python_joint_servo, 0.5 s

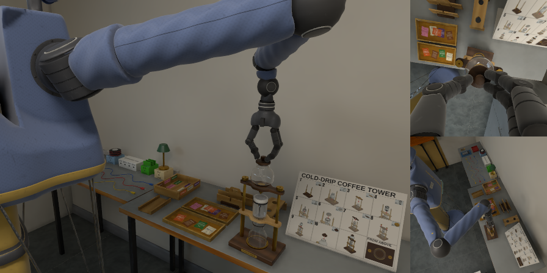R joints 120 59 -124 114 -76 9 -146, 674 -427 414, 2 0 -100, 30 -95 0, 23, tips 0 -23 177, 15 22 178, -15 22 178. Torso joints 902. Base. Camera -183 -968 735, 68 69 -25, 71 -70 2
arm.servo_j([2.094, 1.034, -2.172, 1.995, -1.327, 0.161, -2.545])
arm.gripper.move(0.023)
arm.move_thumb(0.000, -0.023, 0.177)
arm.move_index(0.015, 0.022, 0.178)
arm.move_middle(-0.015, 0.022, 0.178)
torso.move(0.902)
base.move(0.000, 0.000, 0.000)

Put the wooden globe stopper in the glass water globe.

arm.servo_j([2.153, 1.030, -2.167, 1.999, -1.367, 0.209, -2.544])
arm.gripper.move(0.060)
arm.move_thumb(0.000, -0.041, 0.177)
arm.move_index(0.015, 0.040, 0.178)
arm.move_middle(-0.015, 0.040, 0.178)
